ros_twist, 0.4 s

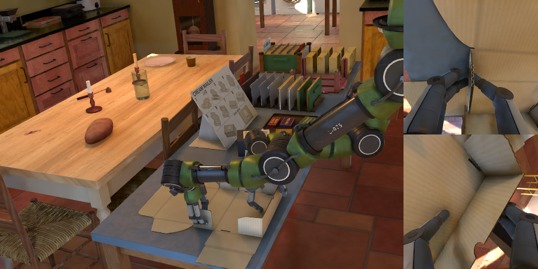R 478 -36 41, -32 -35 -88, -65 -60 47, 78, tips 0 -48 145, 12 48 147, -12 47 147. L 660 126 40, -14 -8 -99, 1 -100 8, 0, tips 0 6 145, 12 -9 147, -12 -9 147. Base. Camera 49 1240 915, 42 -81 -41, -90 -42 -11

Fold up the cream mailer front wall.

right_twist: {linear: {x: 0.000, y: 0.000, z: 0.000}, angular: {x: 0.00, y: 0.00, z: 0.00}}
right_gripper: {position: 0.106}
right_thumb: {thumb_x: 0.000, thumb_y: 0.003, thumb_z: 0.000}
right_index: {index_x: 0.000, index_y: 0.000, index_z: 0.000}
right_middle: {middle_x: 0.000, middle_y: 0.000, middle_z: 0.000}
left_twist: {linear: {x: 0.003, y: 0.001, z: -0.002}, angular: {x: 0.00, y: 0.00, z: 0.00}}
left_gripper: {position: 0.000}
left_thumb: {thumb_x: 0.000, thumb_y: -0.016, thumb_z: -0.015}
left_index: {index_x: 0.000, index_y: 0.017, index_z: -0.013}
left_middle: {middle_x: 0.000, middle_y: 0.018, middle_z: -0.013}
cmd_vel: {linear: {x: 0.000, y: 0.000}, angular: {z: 0.000}}
